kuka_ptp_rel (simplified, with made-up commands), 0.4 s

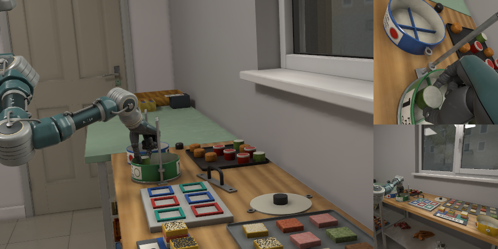R joints 127 136 -118 121 81 -68 -23, 286 -460 901, 0 0 -100, 98 19 0, 18, tips 15 24 124, 15 71 125, 6 43 69, -10 41 61, -21 40 55. Torso joints 682. Base. Camera -722 -1538 1272, 74 65 -18, 65 -76 -7

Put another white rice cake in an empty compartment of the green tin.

PTP_REL {A1 -3.68, A2 -1.00, A3 -1.22, A4 -0.59, A5 0.61, A6 4.79, A7 -0.36}
GRIP(15.7)
SET_thumb({thumb_x -0.1, thumb_y -2.8, thumb_z 0.6})
SET_index({index_x -0.4, index_y 2.6, index_z 0.6})
SET_torso({t1 -1.9})
